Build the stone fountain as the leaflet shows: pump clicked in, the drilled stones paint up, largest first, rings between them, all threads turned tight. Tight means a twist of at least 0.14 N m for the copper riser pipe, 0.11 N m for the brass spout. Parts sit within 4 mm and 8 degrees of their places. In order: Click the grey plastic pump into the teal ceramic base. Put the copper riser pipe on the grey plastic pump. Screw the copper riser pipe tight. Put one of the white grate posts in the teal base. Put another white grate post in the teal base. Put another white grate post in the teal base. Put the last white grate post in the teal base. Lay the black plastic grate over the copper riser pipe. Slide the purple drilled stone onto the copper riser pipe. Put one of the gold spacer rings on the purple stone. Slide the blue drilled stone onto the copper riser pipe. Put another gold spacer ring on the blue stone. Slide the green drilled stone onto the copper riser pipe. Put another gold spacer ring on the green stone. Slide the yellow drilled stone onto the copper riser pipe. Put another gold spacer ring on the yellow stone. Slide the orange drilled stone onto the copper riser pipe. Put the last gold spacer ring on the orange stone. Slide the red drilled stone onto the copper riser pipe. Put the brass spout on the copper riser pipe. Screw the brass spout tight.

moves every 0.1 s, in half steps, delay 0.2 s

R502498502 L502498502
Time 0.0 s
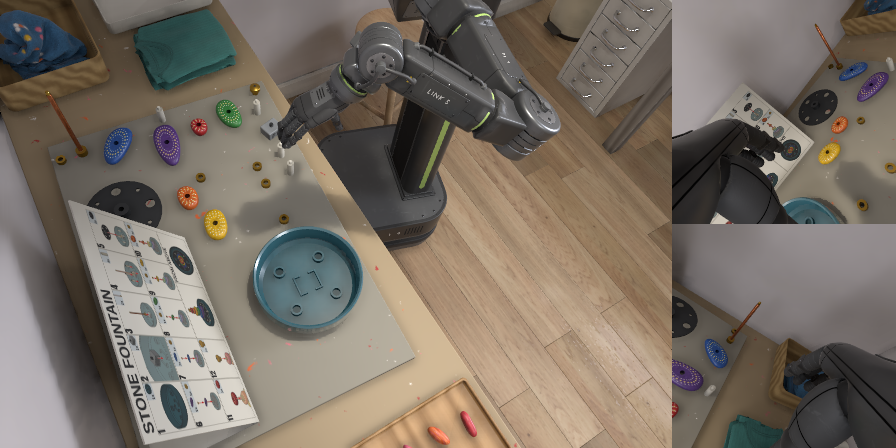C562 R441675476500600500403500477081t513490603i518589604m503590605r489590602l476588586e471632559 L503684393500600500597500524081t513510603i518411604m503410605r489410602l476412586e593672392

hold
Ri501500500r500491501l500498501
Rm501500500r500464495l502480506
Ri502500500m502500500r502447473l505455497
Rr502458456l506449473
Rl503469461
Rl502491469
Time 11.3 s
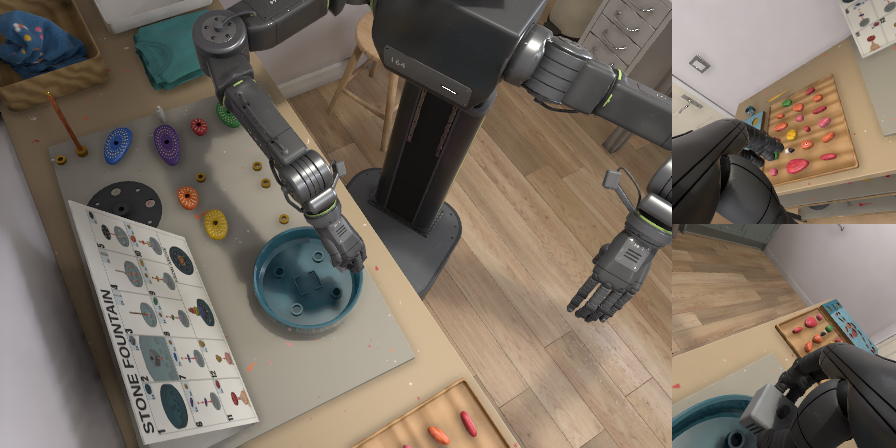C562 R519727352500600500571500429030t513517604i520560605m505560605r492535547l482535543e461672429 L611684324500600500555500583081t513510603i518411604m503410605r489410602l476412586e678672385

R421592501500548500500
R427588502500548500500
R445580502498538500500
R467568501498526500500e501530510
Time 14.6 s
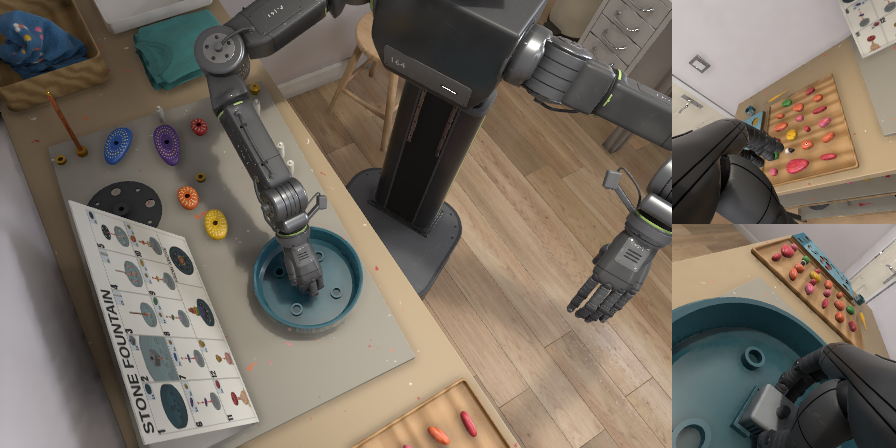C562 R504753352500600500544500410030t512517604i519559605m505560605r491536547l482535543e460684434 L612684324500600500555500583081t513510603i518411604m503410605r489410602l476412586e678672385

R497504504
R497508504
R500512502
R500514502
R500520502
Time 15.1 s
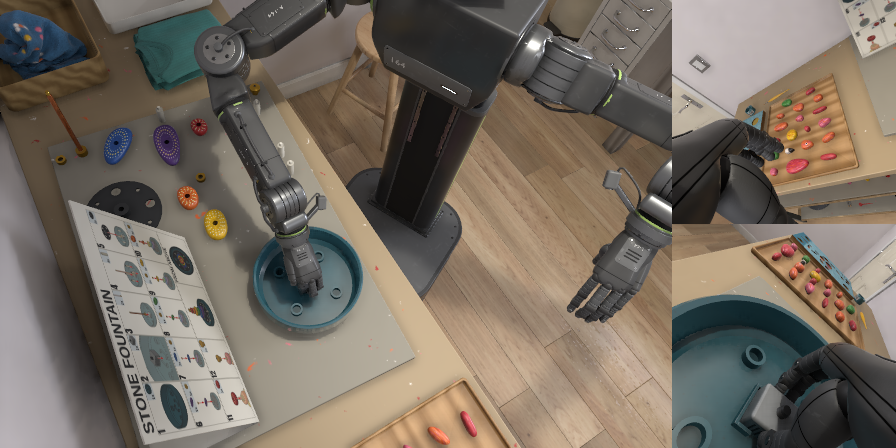C562 R504754352500600499544500410030t512517604i519559605m505560605r491536547l482535543e460685435 L612684324500600500555500583081t513510603i518411604m503410605r489410602l476412586e678672385

R499522504
R499522504500500500500
hold
hold
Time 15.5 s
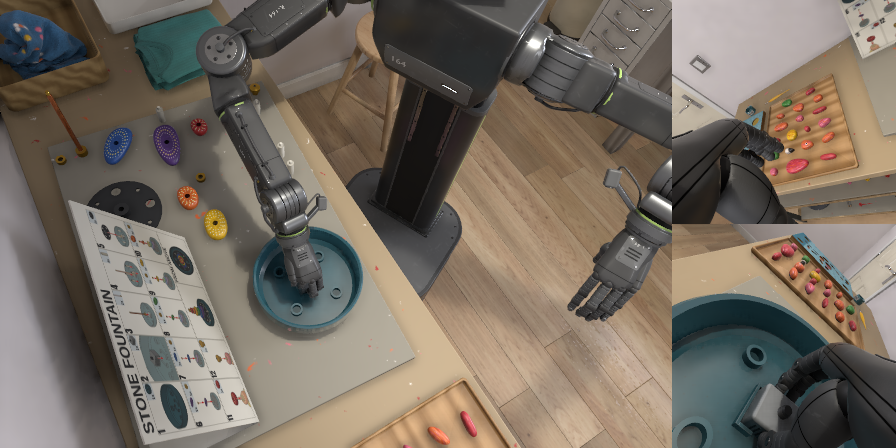C562 R504754351500600499544499410030t512517604i519559605m505559605r491536547l482535543e461685434 L612684325500600500555500583081t513510603i518411604m503410605r489410602l476412586e678671385

hold
R497512504
R497506504
R497500504
R497494504e498492498
Re498490498
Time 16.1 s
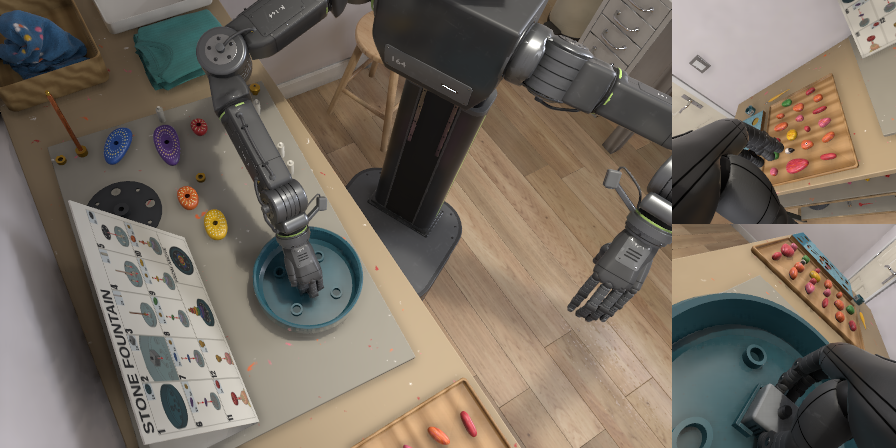C562 R504754351499600499544499410030t512517604i519559605m505559605r491536547l482535543e460685434 L612684324500600500555500583081t513510603i518411604m503410605r489410602l476412586e678671385

R499494504
hold
R499496504
hold
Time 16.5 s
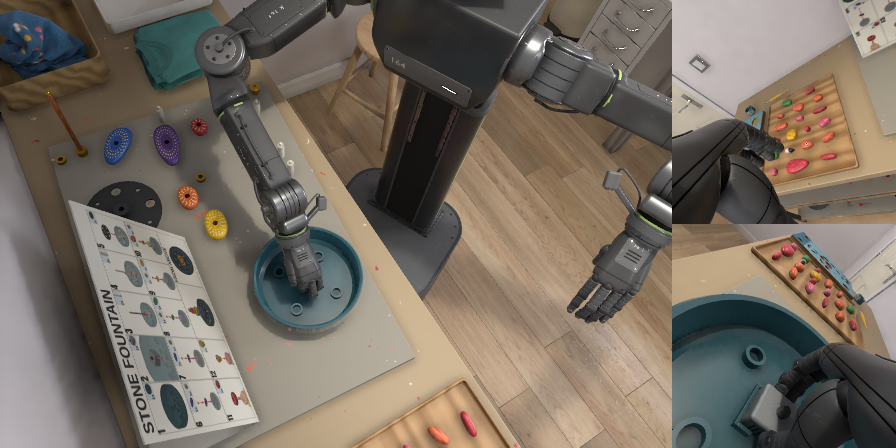C562 R504754351500600499544500410030t512517604i520559605m505560605r491536547l482535543e460684434 L611684324500600500555500583081t513510603i518411604m503410605r489410602l476412586e678672385

hold
Rt502517496i499491498m500491497
Rt500499500i500499500m500499500
Ri500501500m500501500
Rt500499500i500501500m500501500
Rt500499500i500502500m500502500
Rt500498500i500502500m500502500
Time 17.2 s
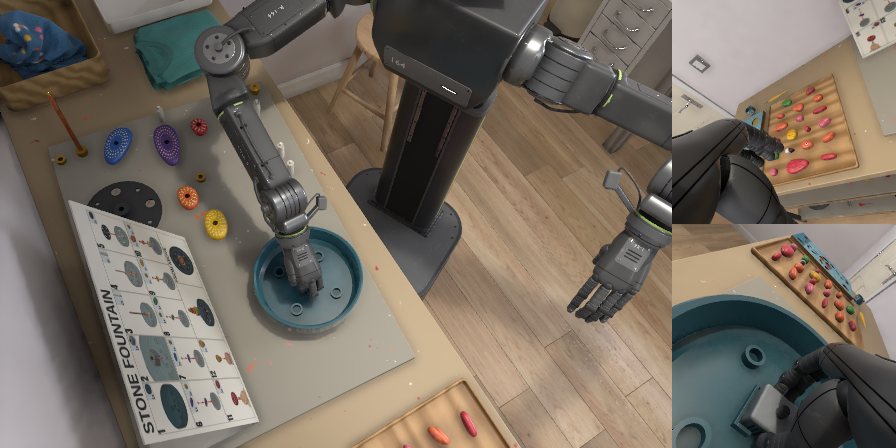C562 R504753352500600499544499410035t512515604i520562606m505562606r491536547l482535543e460684434 L611684324500600500555500583081t513510603i518411604m503410605r489410602l476412586e678672385

Rt500493500i500508500m500508500r500498502l500500501
Rt500494500i500507500m500506500r500498503l501498503
Rt501497500i500504500r500498506l501498504
Rl500499502
R499490504500502500500l500500501
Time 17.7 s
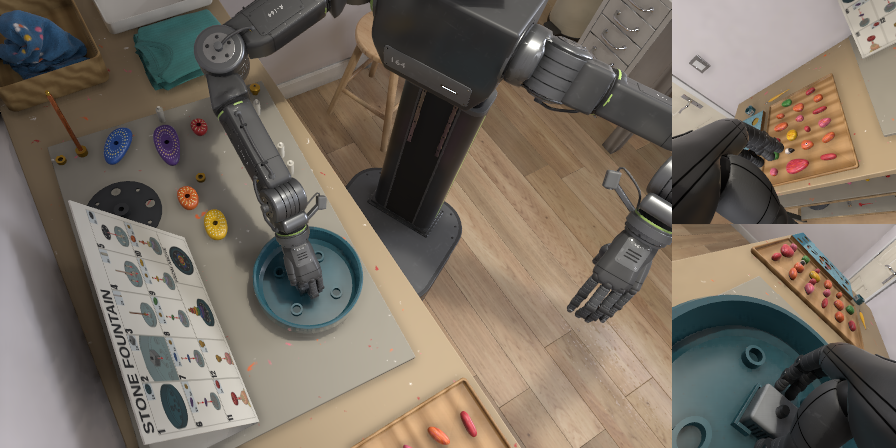C562 R504753352500600499544499410048t512509604i520569606m505569606r491534551l482533546e460684434 L611684324500600500555500583081t513510603i518411604m503410605r489410602l476412586e678672385

R499474504r500500502l500500501
R490456511500512498500t500495500i500505499m500505499
R477442521503524496500t500490500i500511499m500511499r500500502l500500501
R450436541503544492500t500485500i500515500m500515500l500500501
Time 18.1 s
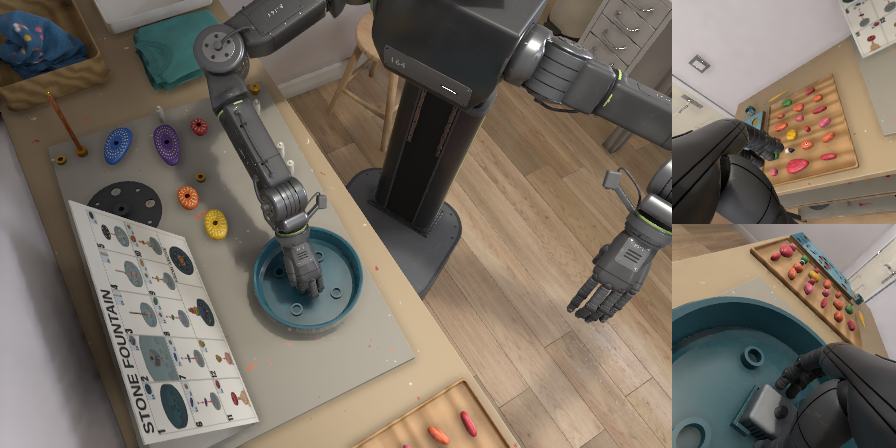C562 R504751352500600499543500410048t513509604i520569606m505569606r491534554l482533547e459683435 L611684324500600500555500583081t513510603i518411604m503410605r489410602l476412586e678672385

R420438565504560486500t500485499i500515499m500516500l500500501
R395446586502574484500m500510500l501500501
R377460600501582482500l501500501e449486632
R368472604498586484500
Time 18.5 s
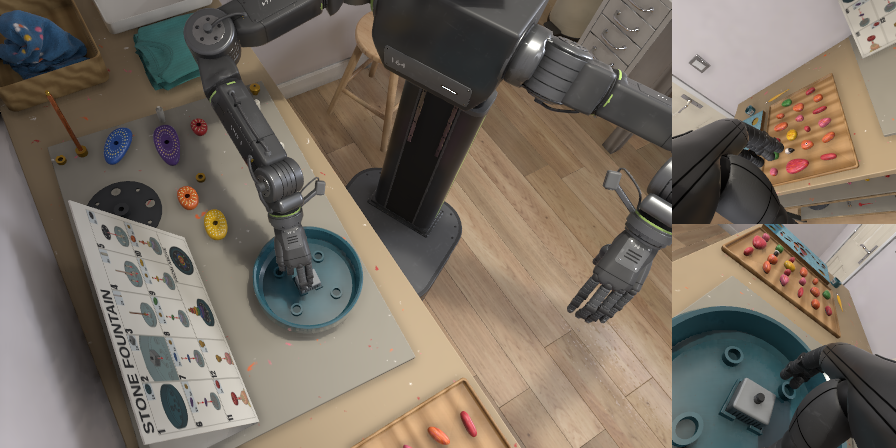C562 R494741360506600500515499401081t513491604i520588605m505588605r491534555l482533549e452679447 L611684324500600500555500583081t513510603i518411604m503410605r489410602l476412586e678672385

R364482606498588484500l500500501
R362492606496588485500
R360500605494588487500
R360504605493588489500
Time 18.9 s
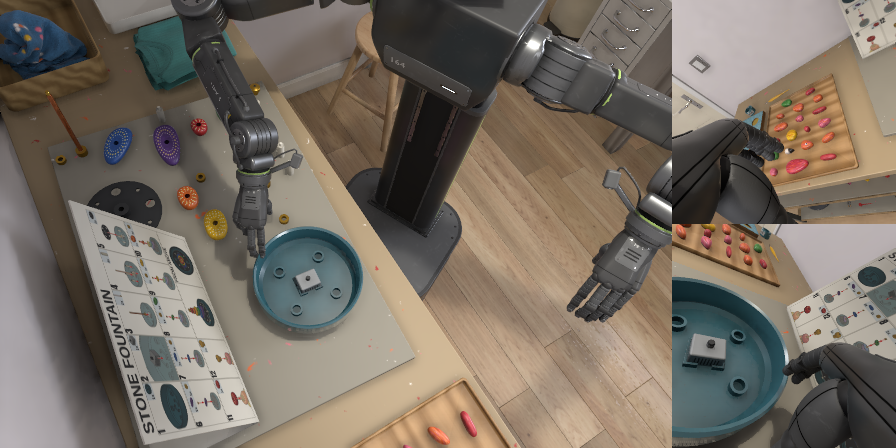C562 R476737374513599495473499404081t512490603i520589604m505589605r491534556l482533550e446678470 L611684324500600500555500583081t513510603i518411604m503410605r489410602l476412586e678672385

R360508605492588489500e505484608
R360510605491588491500
R360514605489590492500
R360514603489590494500
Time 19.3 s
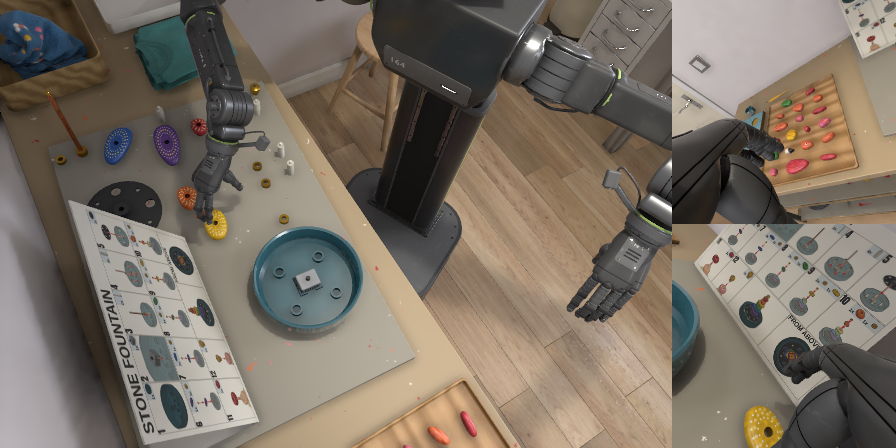C562 R453738390515598484431499427081t512490603i520589604m505589605r491534555l482533550e446677488 L611684324500600500555500583081t513510603i518411604m503410605r489410602l476412586e678671385

R358516603489590494500
R358518601486588496500
R358518601486588498500
R359518599484588500500
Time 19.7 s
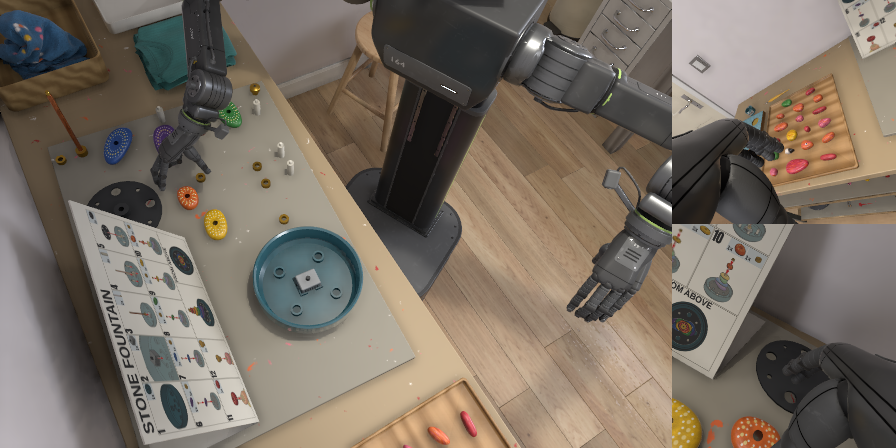C562 R431740405509596472405499468081t512490603i520589604m505589605r491534555l482533550e449675499 L611684324500600500555500583081t513510603i518411604m503410605r489410602l476412586e678671385

R357518597484588502500
R358518591483588504500
R359516585485586506500e495506481
R364514578485584506500
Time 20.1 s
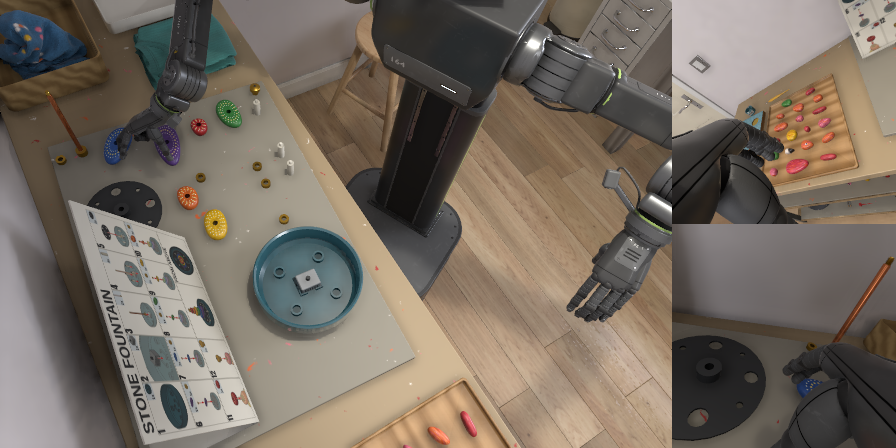C562 R405743422491592462402500521081t512490603i520589604m505589605r491534555l482533550e450675502 L611684324500600500555500583081t513510603i518411604m503410605r489410602l476412586e678671385

R365514566487580508500
R382520548489570508500
R409530527491554509500
R441530514493536505500
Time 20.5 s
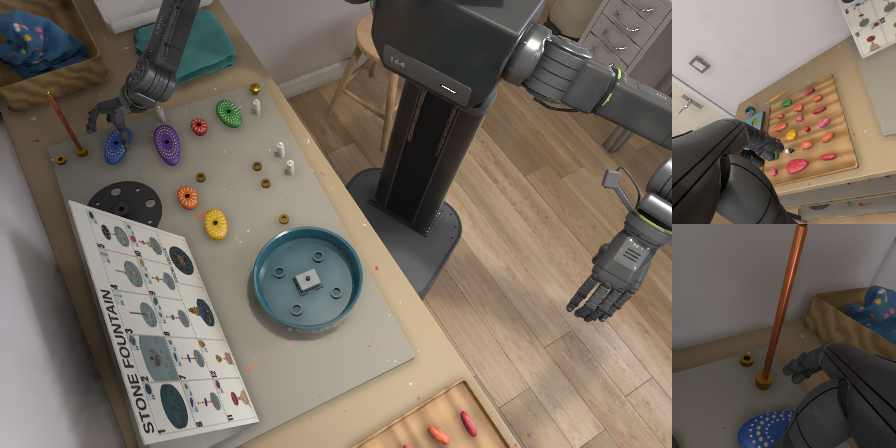C562 R385745432474589462418500557081t512490603i520589604m505589605r491534555l482533550e448677495 L611684324500600500555500583081t513510603i518411604m503410605r489410602l476412586e678672385

R469520506
R488510502500508502500
hold
hold
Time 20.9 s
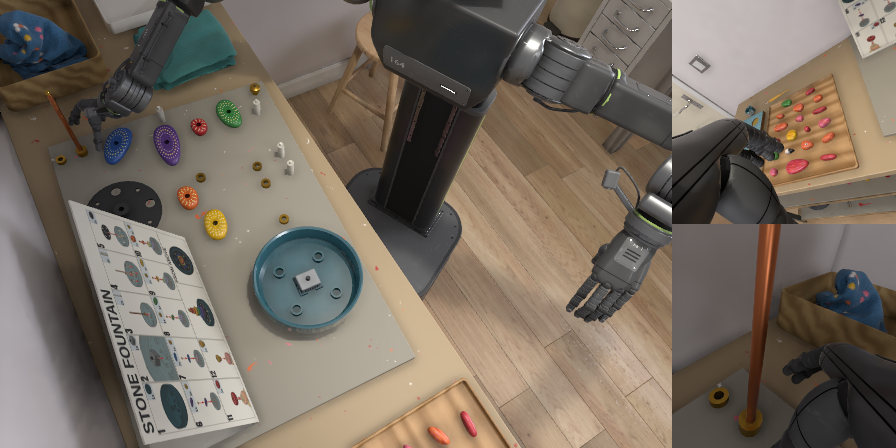C562 R375749434465587465431501572081t512490603i520589604m505589605r491534555l482533550e447681489 L611684324500600500555500583081t513510603i518411604m503410605r489410602l476412586e678672385

hold
hold
hold
hold
hold
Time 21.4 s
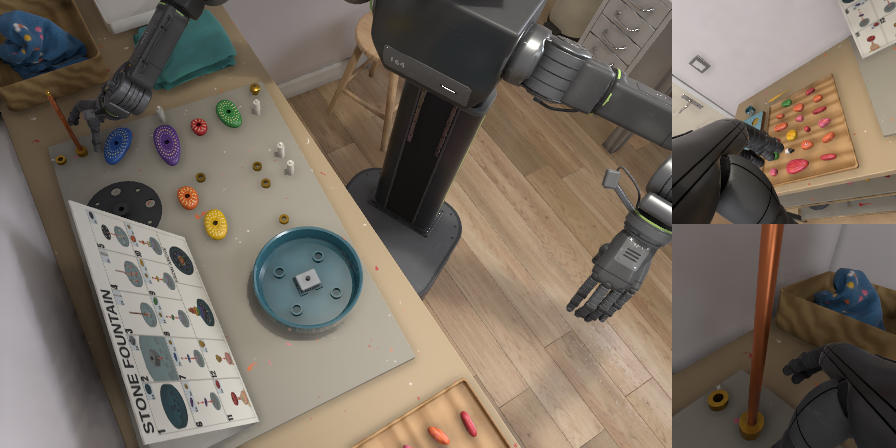C562 R375749434464587466431500572081t512490603i520589604m505589605r491534555l482533550e447681488 L611684324500600500555500583081t513510603i518411604m503410605r489410602l476412586e678672385

hold
R500500500m500499500
Ri498500500m499488500
Ri495500500m499460487
Ri494500500m499454471
Ri495500500m500466461
Ri498500500m500486471
Ri499500500
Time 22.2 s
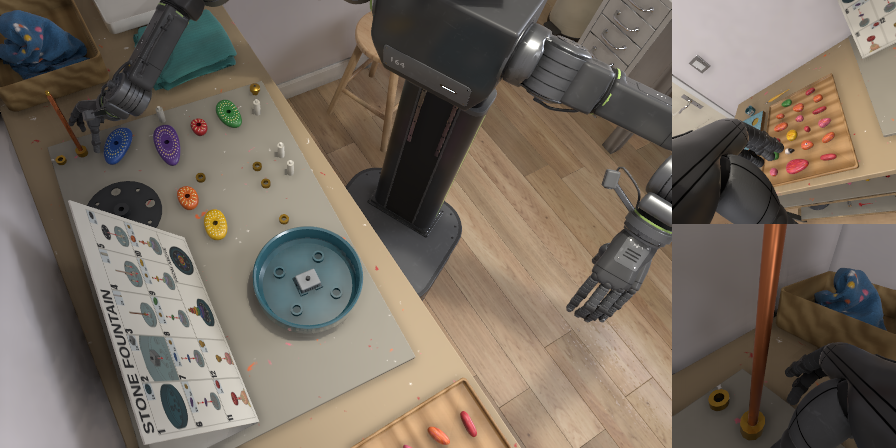C562 R375750434464587466431500572063t513490603i514589604m504541577r491534555l482533550e447682488 L611684324500600500555500583081t513510603i518411604m503410605r489410602l476412586e678672385

Rm501498495
Rm501499498
R500502500t500505501i499495501
R495512495500500502500t500510501i499489501
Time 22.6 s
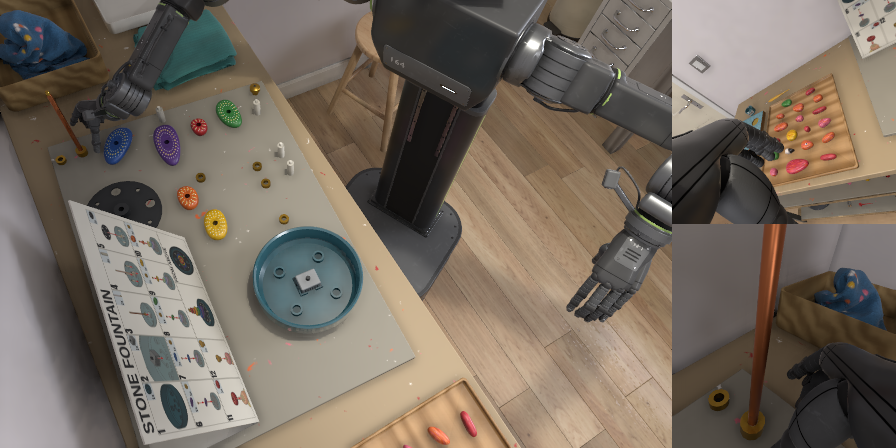C562 R375750434464587466431500572060t513490603i513589604m505536563r491534555l482533550e447682488 L611684324500600500555500583081t513510603i518411604m503410605r489410602l476412586e678672385

R493516493t500512501i500489501
Rt500512500i500488500
Rt500511500i500488500
Rt500501500i500498500
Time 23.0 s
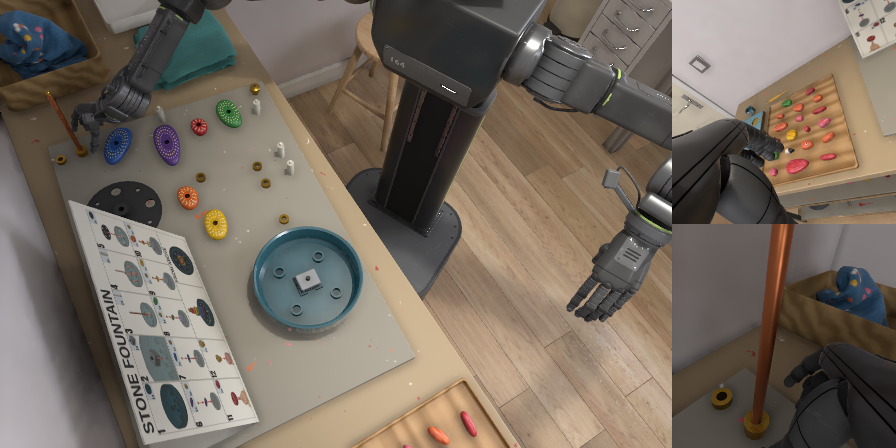C562 R374752433464587466431500572038t513504605i512573605m505536562r491534555l482533550e447683486 L611684324500600500555500583081t513510603i518411604m503410605r489410602l476412586e678672385

Rt500509500i501491500m500500499r500500499l500500499
Rt500501500i500497500m500501500r501500500l501500500
Rt500502500m500501500
Rt500501500i500497500m500500501l500500501
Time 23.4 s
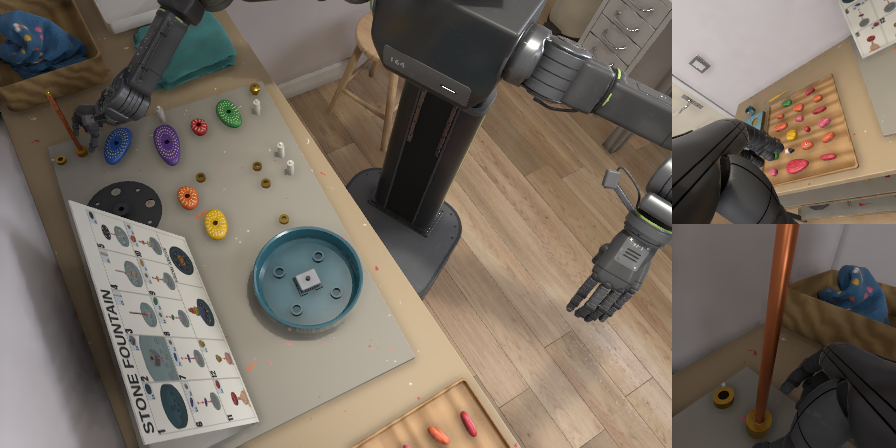C562 R374752433464587466431500572028t513511605i513566605m505537562r492534555l482533549e447683486 L611684324500600500555500583081t513510603i518411604m503410605r489410602l476412586e678672385

Rt501513498i502486498m500499498r500500499l500500499
Rt500501500i500501500m500499500r499500500l500500501
Rt500499500l500500501
Ri499508501m500500501l500500501
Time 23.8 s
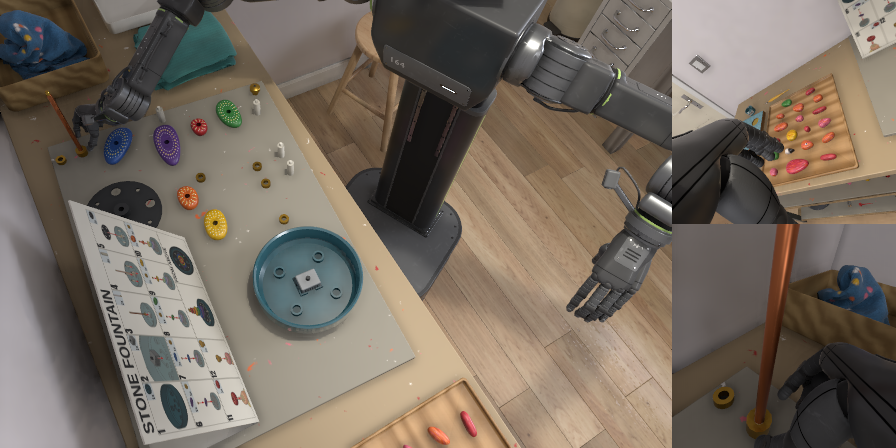C562 R374752433464587466431500572018t513517604i514558605m505536561r492534555l482533550e447683486 L611684324500600500555500583081t513510603i518411604m503410605r489410602l476412586e678672385

hold
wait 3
R498506498
R493520493
R488530488t500506500i500495500
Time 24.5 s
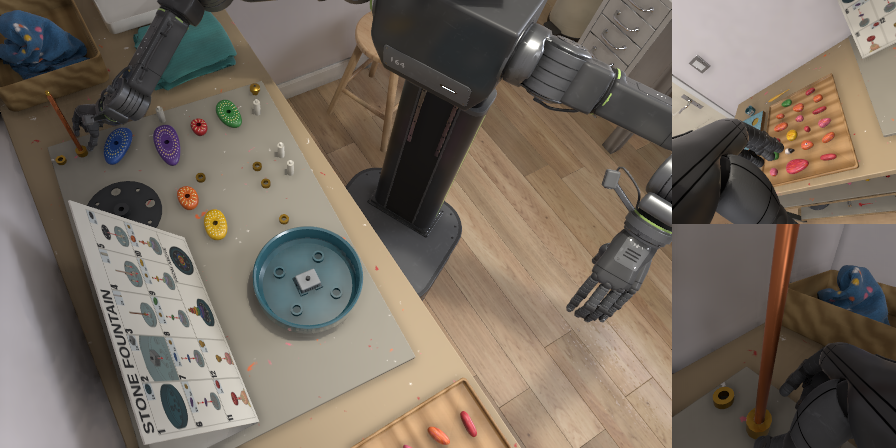C562 R374752433464587466431500572026t513512605i513566606m505536562r491534555l482533551e447683486 L611684324500600500555500583081t513510603i518411604m503410605r489410602l476412586e678672385

R488534486
R489526490i500494500
R495516495t500504500i500494500
Rt500504500i500494500
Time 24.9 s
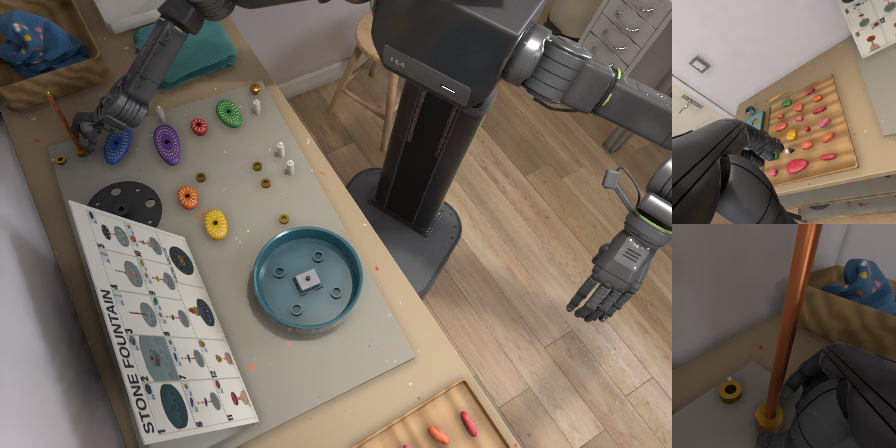C562 R372757431464587466431500572019t513517605i513561606m505536562r491534555l482533551e448687481 L611684324500600500555500583081t513510603i518411604m503410605r489410602l476412586e678672385

Rt500504500i500494500
Rt500505500i500493500
Rt500505500i500499500
Rt500501500i501496499
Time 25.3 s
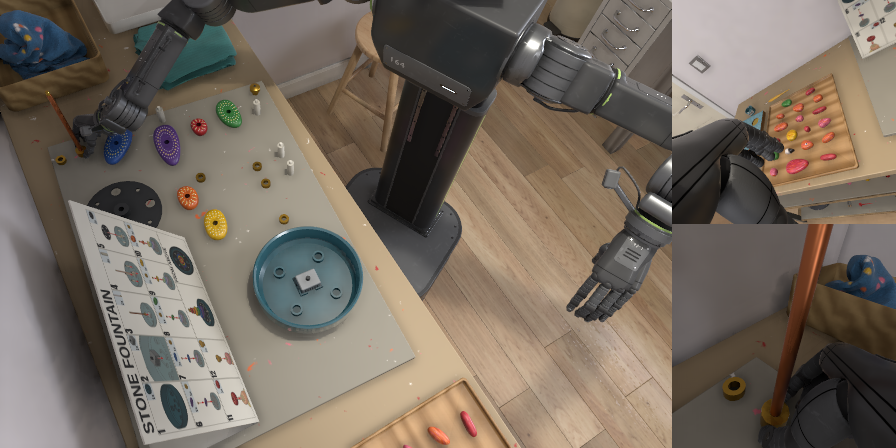C562 R371758431464587466431500572012t513522605i513555606m505536562r491534555l482533551e448687480 L611684324500600500555500583081t513510603i518411604m503410605r489410602l476412586e678672385

Rt501511496i502485495m500500499r500500499l500500499
Rt502522492i504475490m500500497r500500497l500500498
Rt503528488i506470485l501500498
R502498500i506471486m500500497l501500498
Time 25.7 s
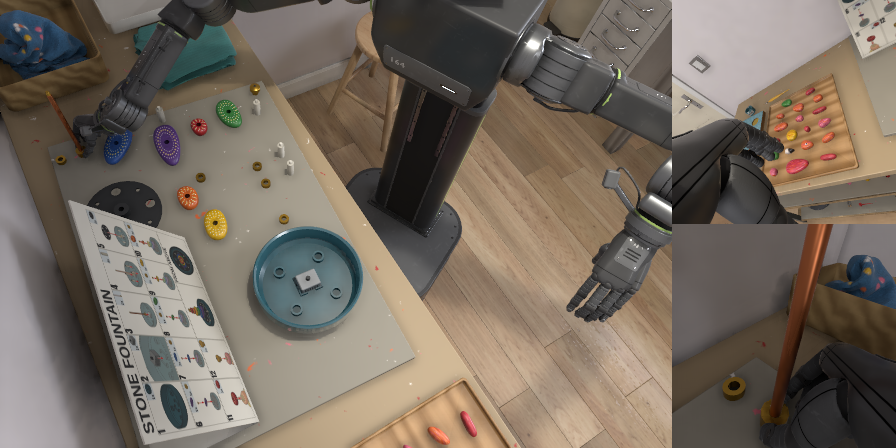C562 R371758430464587466431500572009t513524604i513553605m505536560r491533554l482533549e448687480 L611684324500600500555500583081t513510603i518411604m503410605r489410602l476412586e678672385

Rt503528488i506471486m500500497r500500498l501500498
Rr500500498
R502488500m500500497r500500498l500500498
R502472500
R504454499498496500500m500500497r500500498l500500498
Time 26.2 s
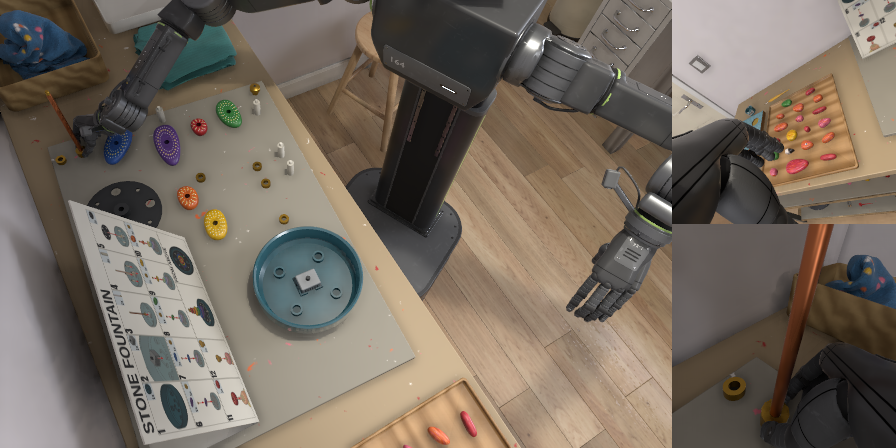C562 R371758430464587466431500572008t513524604i513553605m506536557r492533551l482533547e448687480 L611684324500600500555500583081t513510603i518411604m503410605r489410602l476412586e678672385

R511440495498488500500
R526438488500474500500
R548444479500460500500m500501499r500501498l500501498
R570452465500446500500
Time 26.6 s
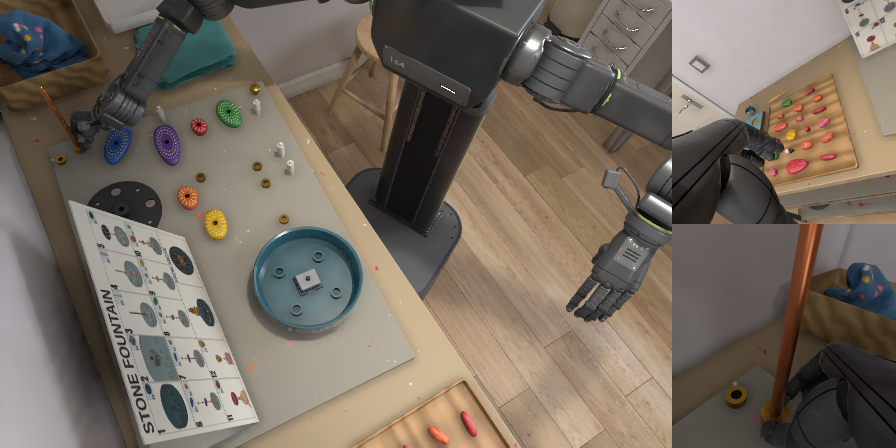C562 R372751430465586464428500570008t513524604i513553605m506537554r492533549l482533545e447683485 L611684324500600500555500583081t513510603i518411604m503410605r489410602l476412586e678672385

R590460452500436500500e505460563
R603466444500430500500
R610470439498428500500
R612474437498426498500m500500499r500501500l500501500
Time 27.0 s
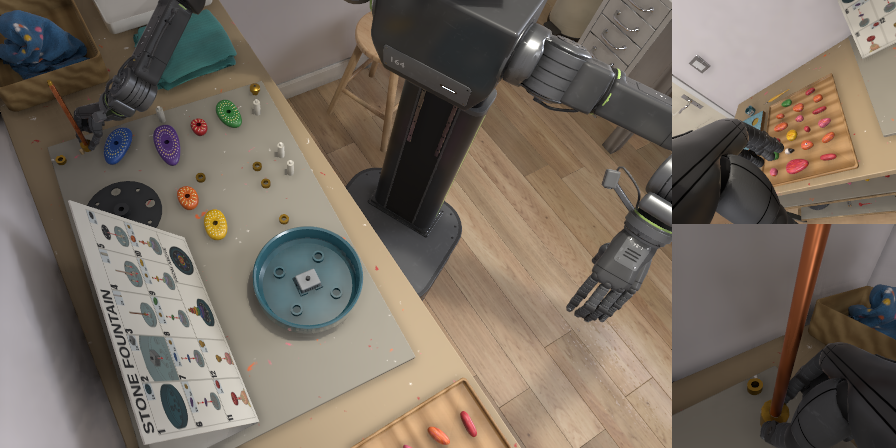C562 R385743422478587455410499543009t513524604i513553605m506537553r492534548l482534543e448677495 L611684325500600500555500583081t513510603i518411604m503410605r489410602l476412586e678672385

R614476436498424498500
R615476434500424498500
R617478432500424500500
R615478432498424500500r500501499
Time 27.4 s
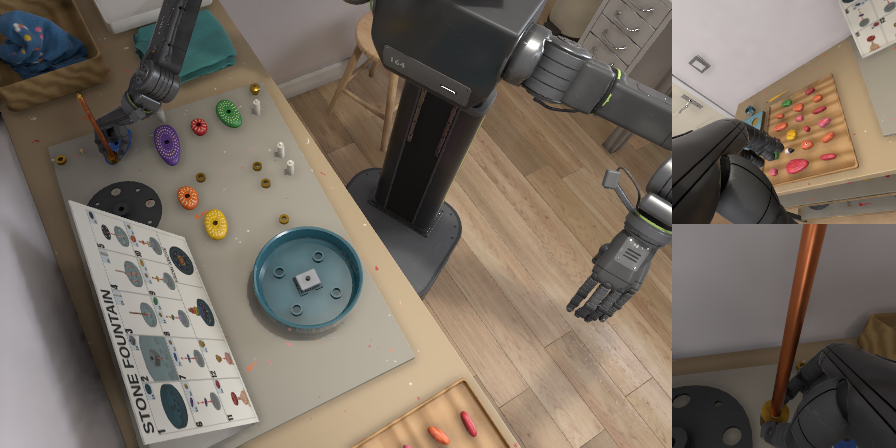C562 R401740413495587450400500509009t513524604i513553605m506537552r492535548l481535543e449675500 L611684324500600500555500583081t513510603i518411604m503410605r489410602l476412586e678672385

R617480430498424500500
R617482428498424498500
R620484426498426498500e490498468
R620486426498426500500e488496458
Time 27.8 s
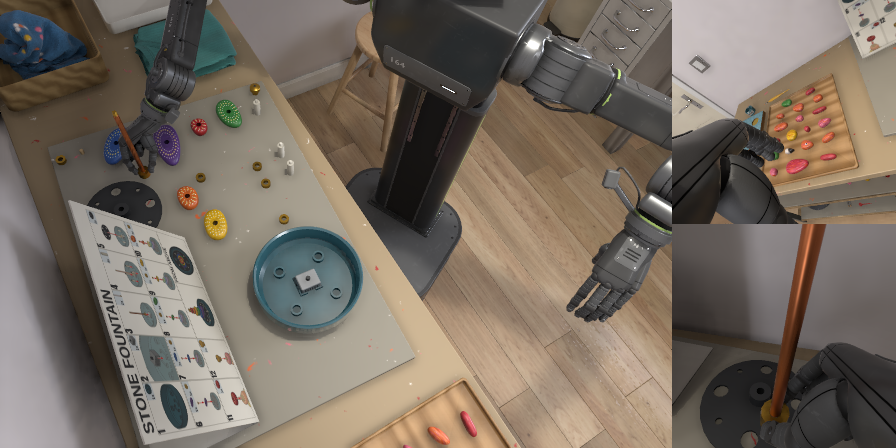C562 R420737402515587453405500468009t513524604i513553605m506537552r492536547l481535543e449674500 L611684324500600500555500583081t513510603i518411604m503410605r489410602l476412586e678672385

R620486424498426500500e487498450
R622488424498424500500e487504437
R624492423500424500500e487504423
R624494421498426500500e488506411
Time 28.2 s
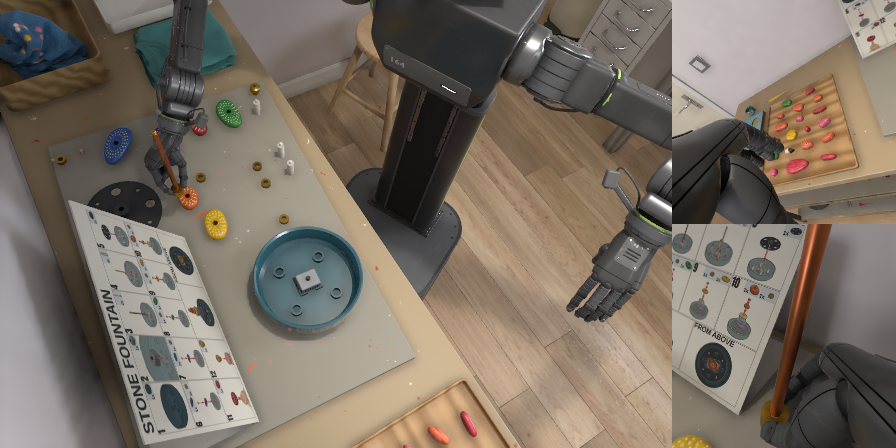C562 R442735389535587464429500430009t513524604i513553605m506537552r492536547l481535543e447674493 L611684324500600500555500583081t513510603i518411604m503410605r489410602l476412586e678671385

R624496421498426500500
R624498421498426498500
R626500421500426500500
R626504421498428500500
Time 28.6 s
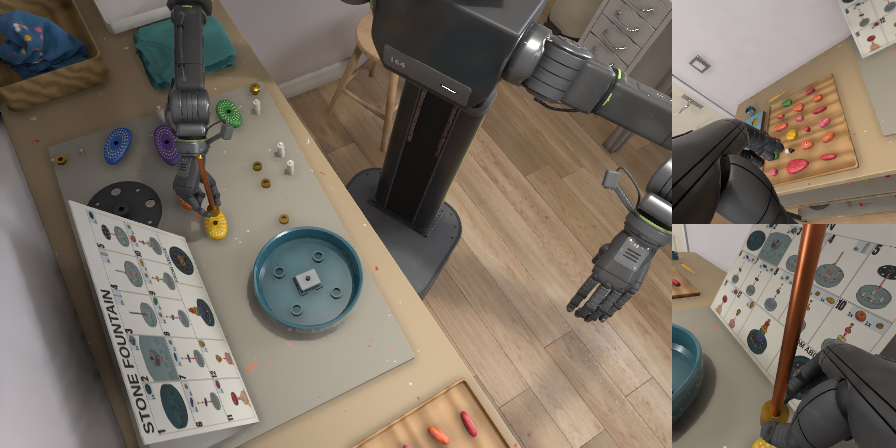C562 R459734378545587479457500409009t513524604i513553605m506537552r492536547l481535543e445675478 L611684324500600500555500583081t513510603i518411604m503410605r489410602l476412586e678672385

R628508423498428500500
R626514423498428498500
R626518425498428498500e550544362
R619524430498430498500
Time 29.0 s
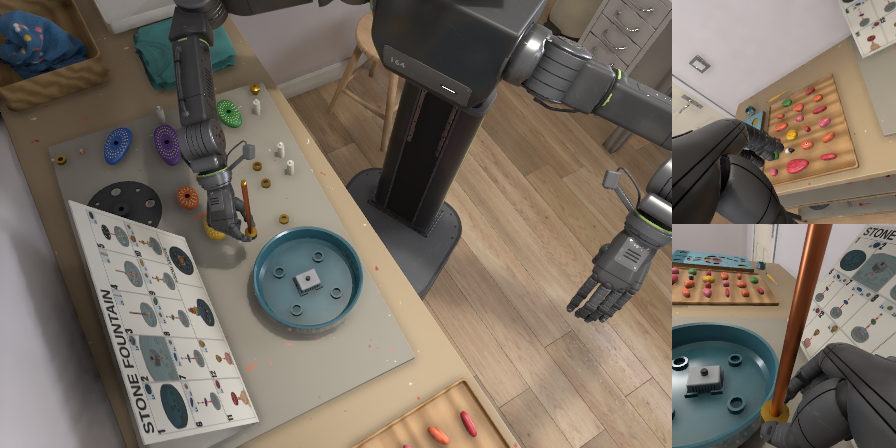C562 R481736364550587501501501400009t513524604i513553605m506537552r492536547l481535543e449682459 L611684324500600500555500583081t513510603i518411604m503410605r489410602l476412586e678672385

R608528437498436500500
R586532452498446500500
R561532466498460500500
R539528481498474500500
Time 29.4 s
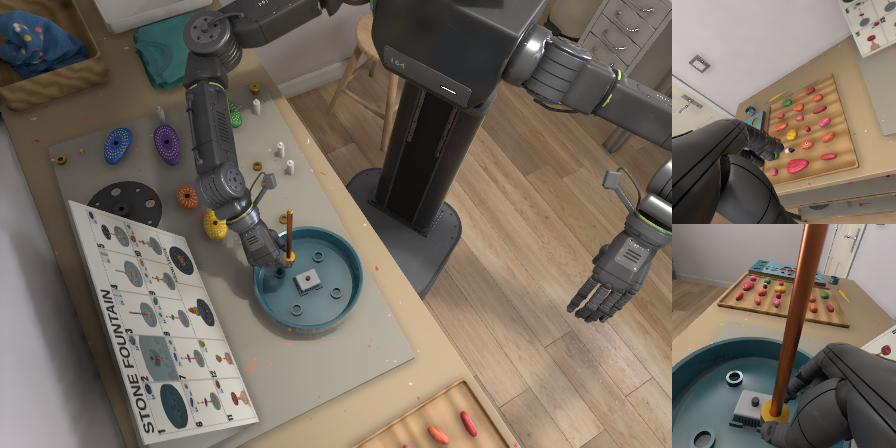C562 R497740355548586517534500406009t513524604i513553605m506537552r492536547l481535543e459688439 L611684324500600500555500583081t513510603i518411604m503410605r489410602l476412586e678672385

hold
R508508499500494502500
hold
hold
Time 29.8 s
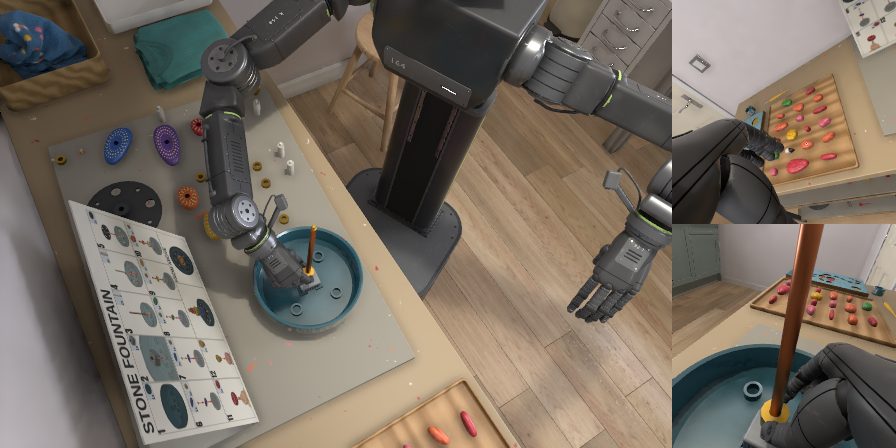C562 R503744351545586524547500412009t513524604i513553605m506537552r492536547l481535543e464691433 L611684324500600500555500583081t513510603i518411604m503410605r489410602l476412586e678672385

hold
hold
hold
hold
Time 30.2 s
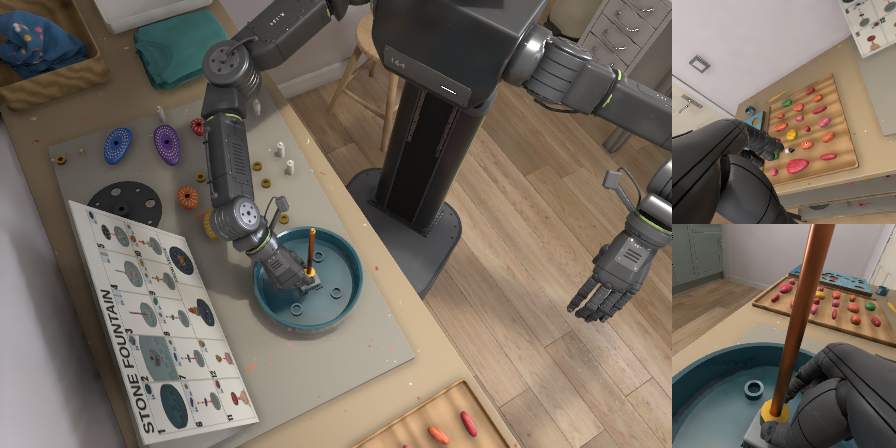C562 R504744351544586524548500412009t513524604i513553605m506537552r492536547l481535543e464691432 L611684324500600500555500583081t513510603i518411604m503410605r489410602l476412586e678672385

R497498504
hold
hold
hold
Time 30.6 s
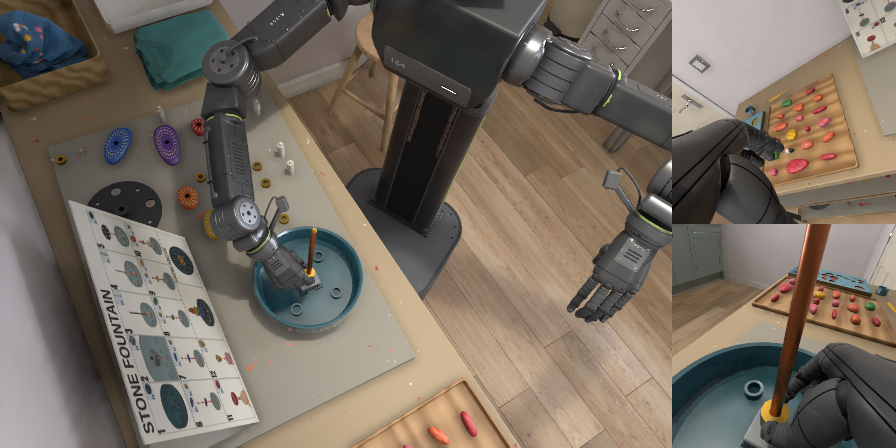C562 R503744351544586524548500412009t513524604i513553605m506537552r492536547l481535543e464691432 L611684324500600500555500583081t513510603i518411604m503410605r489410602l476412586e678672385

R499500504498500500500
R499504504496500497500
R499508504
R498510502
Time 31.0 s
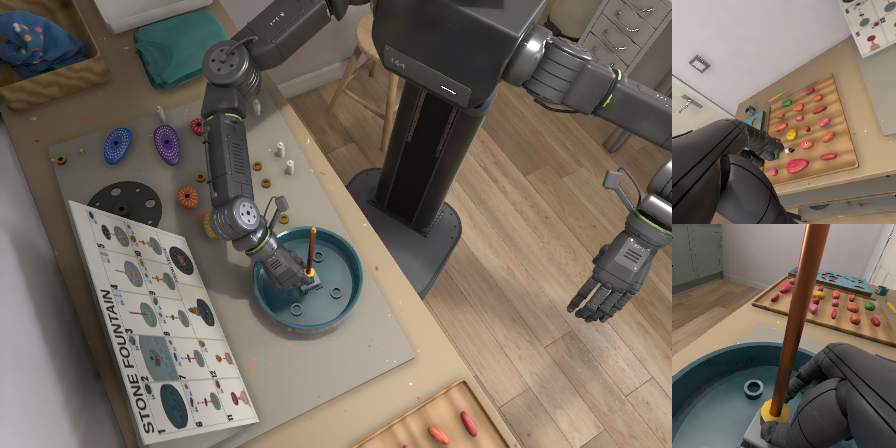C562 R503745351544587524548500412009t513524604i513553605m506537552r492536547l481535543e464692433 L611684324500600500555500583081t513510603i518411604m503410605r489410602l476412586e678672385

R498510502
R500510502
R500510502
R500510502
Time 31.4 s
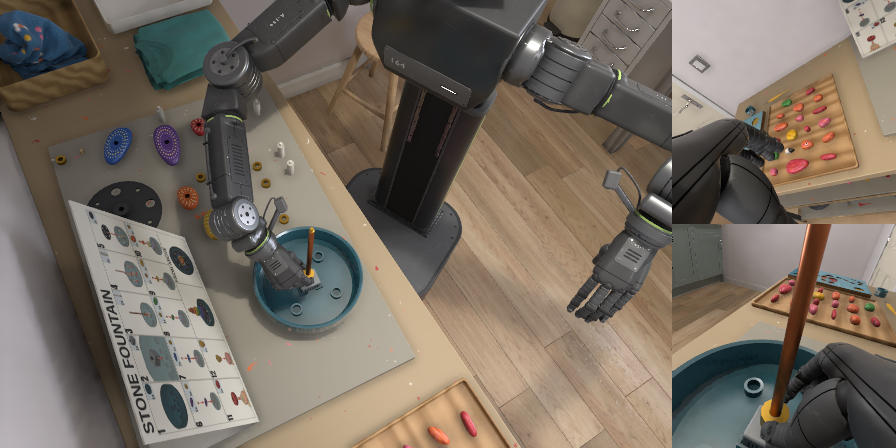C562 R503746351545586523548499412009t513524604i513553605m506537552r492536547l481535543e465693433 L611684324500600500555500583081t513510603i518411604m503410605r489410602l476412586e678672385

R499508504
R499506504
hold
Rt502527489i506470485
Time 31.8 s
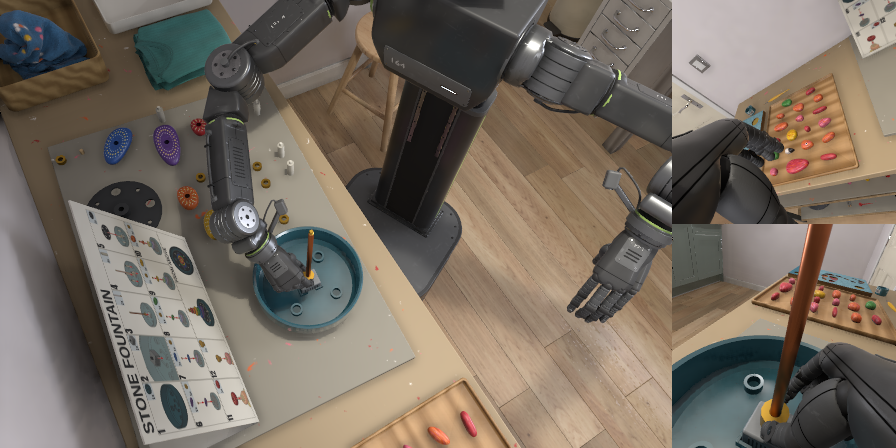C562 R503748351545586523548498412009t513525604i513554606m506537552r492536547l481535543e465694433 L611684324500600500555500583081t513510603i518411604m503410605r489410602l476412586e678672385

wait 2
R497500506500524500500t502525490i506472487
R497500508500550502500t501522492i505475489e462482543
R497500510500572502500t501520493i504477491e450466551
R497500510498582502500t501517494i504479492e452444540
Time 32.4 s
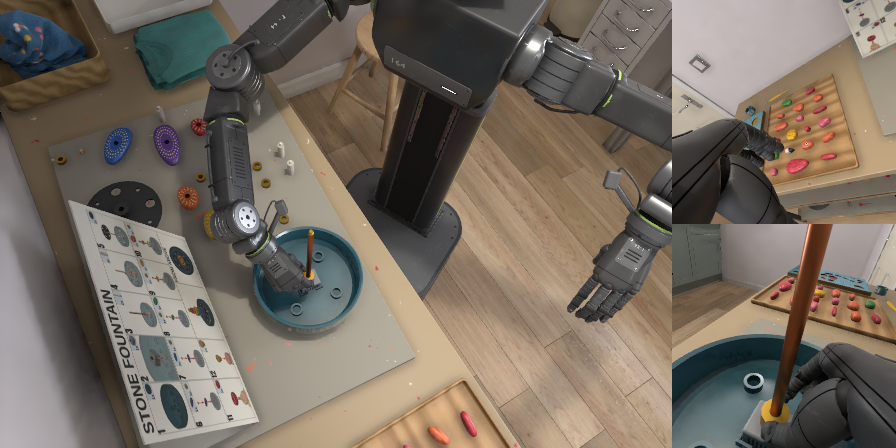C562 R503748351546586520542499409009t513524604i513554605m506537552r492536547l481535543e463693435 L612684324500600500555500583081t513510603i518411604m503410605r489410602l476412586e678672385

R499500510498580498500t500516495i503480493e460430527
R502500512497572495500i500481493e473454520
R506500513497572495500t500516495i500482493e487514535
R506500513499578496500t500515496e501568547
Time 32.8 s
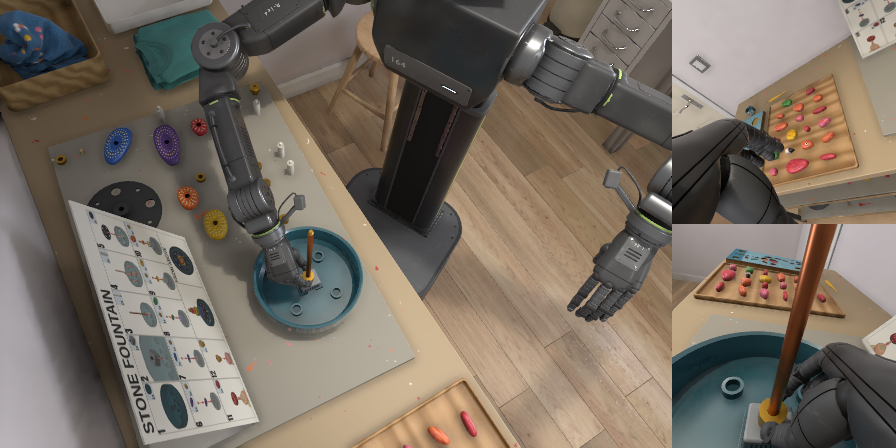C562 R503749351548588500501499400010t513523604i515553606m506537552r492536547l481535543e456684441 L612684325500600500555500583081t513510603i518411604m503410605r489410602l476412586e678672385

R505500511498592498500i503482494e520600541
R503500510496610499500t502513497e539610524
R503498508494618501500t502512497e557604500
R503498507494612501500e564588479
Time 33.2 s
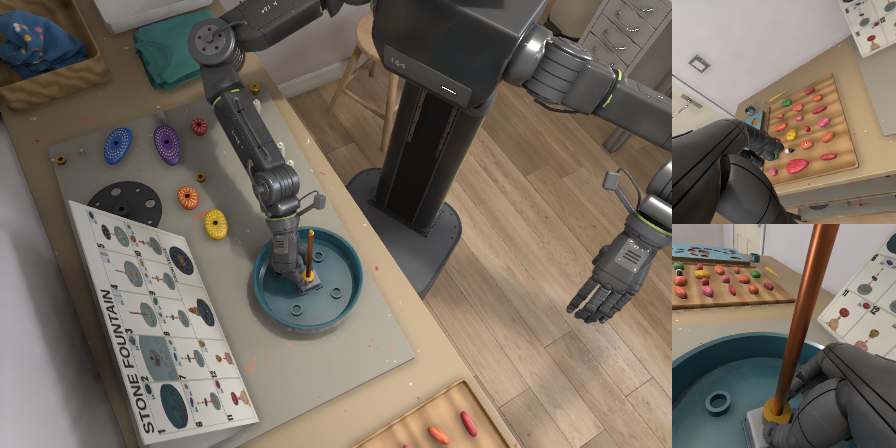C562 R503749352545587480459501409009t512525604i513555606m506537552r492536547l481535543e457696447 L611684324500600500555500583081t513510603i518411604m503410605r489410602l476412586e678672385

R503498507494592501500t501507498i502488497
R503500505496562499500t500502500i500499500
R501500504498536500500t500501499i500502500
R501500504500518500500t500500499i499503500
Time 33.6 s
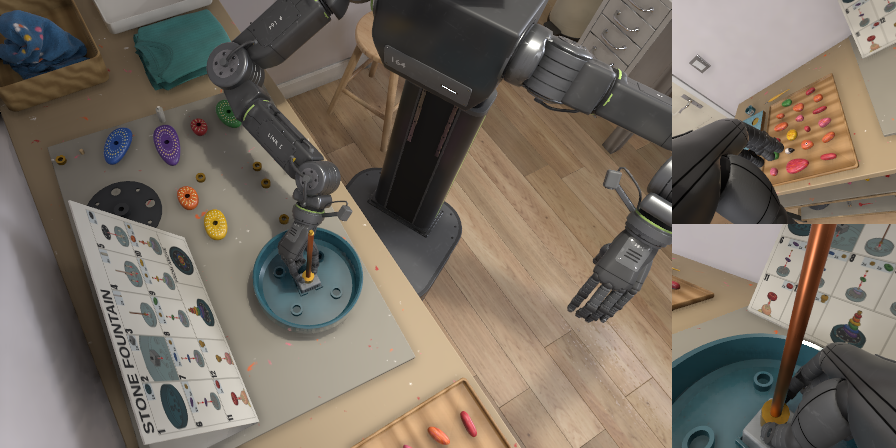C562 R503748352526587458417498445010t512523604i513554606m506537552r492536547l481535543e466707444 L612684324500600500555500583081t513510603i518411604m503410605r489410602l476412586e678672385

R500500502500500502500t501499500i500503500
R498500502500472502500i500503500
R496500499500438500500t500493500i500507499m500499503r500500501l500499502e456460528
R494502499502404500500i500505499m500499505r500499503
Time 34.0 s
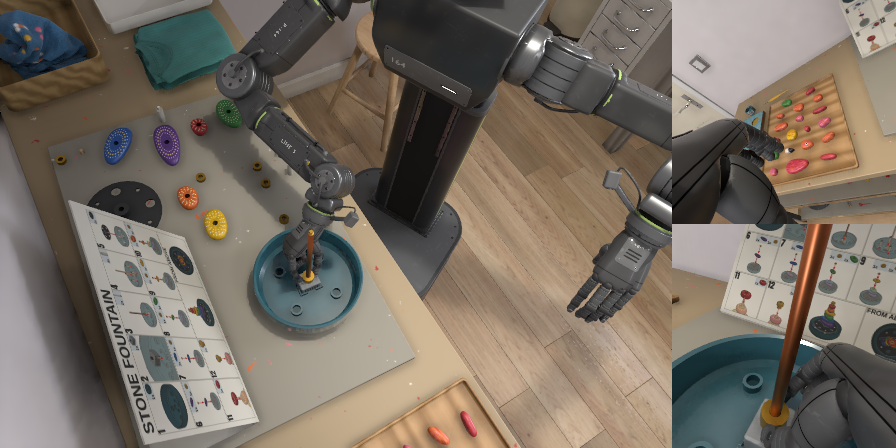C562 R504749352522586455412498452014t512522604i512558606m506537552r492536547l481535543e467708444 L611684324500600500555500583081t513510603i518411604m503410605r489410602l476412586e678672385

R494500499500384498500t500496500m500500506r500498506l501498503e434408521
R494496499498384498500m500500505l501499504
R496492499497392495500m500500505l500500503e461366462
R492488497497412495500i500499500r500500502l500500502e480358443
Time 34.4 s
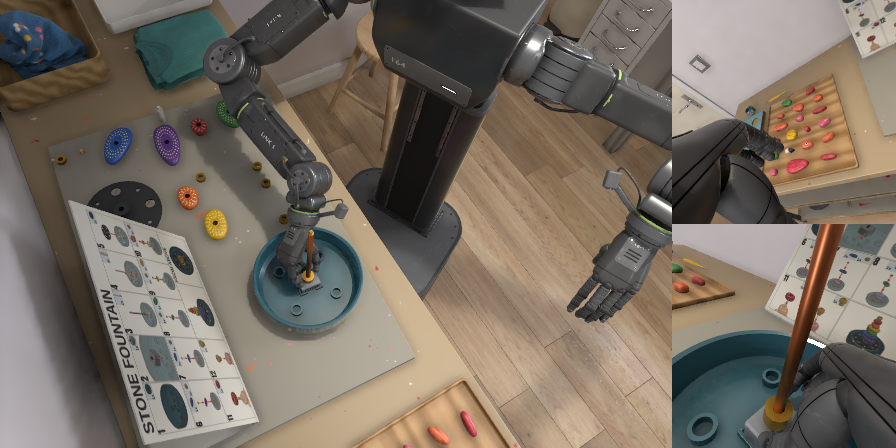C562 R504750352540588474446499416022t512516604i512563605m506537558r492534551l482533546e458696447 L611684324500600500555500583081t513510603i518411604m503410605r489410602l476412586e678672385

R487488494496434497500r500500502l500500501e496384443
R481488489496446501500l500500501e507460467
R486490488496442501500r500500502l500500501
R495494491498422500500
